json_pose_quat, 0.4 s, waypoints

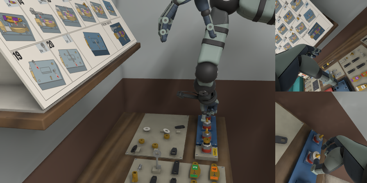R 384 -353 856, 3 -5 -100, -43 -90 3, 20, tips 13 16 91, 14 62 92, 5 36 62, -8 34 55. L 487 21 1233, 0 0 -100, -100 0 0, 81, tips 13 10 103, 18 -89 104, 3 -89 105, -11 -90 102. Base. Camera 536 585 1320, 10 -93 -34, -99 -9 -6
{"right": {"position": [0.384, -0.353, 0.856], "rotation": [0.019, 0.975, -0.222, 0.020], "gripper": 0.020, "thumb": [0.013, 0.016, 0.091], "index": [0.014, 0.062, 0.092], "middle": [0.005, 0.036, 0.062], "ring": [-0.008, 0.034, 0.055]}, "left": {"position": [0.487, 0.021, 1.233], "rotation": [0.000, -0.707, 0.707, 0.001], "gripper": 0.081, "thumb": [0.013, 0.010, 0.103], "index": [0.018, -0.089, 0.104], "middle": [0.003, -0.089, 0.105], "ring": [-0.011, -0.090, 0.102]}, "base": [0.000, 0.000, 0.000]}

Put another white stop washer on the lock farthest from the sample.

{"right": {"position": [0.532, -0.354, 0.853], "rotation": [0.009, 0.998, -0.064, 0.006], "thumb": [0.013, 0.017, 0.091], "index": [0.013, 0.062, 0.092], "middle": [0.005, 0.037, 0.062]}, "left": {"rotation": [0.000, -0.707, 0.707, 0.002]}}
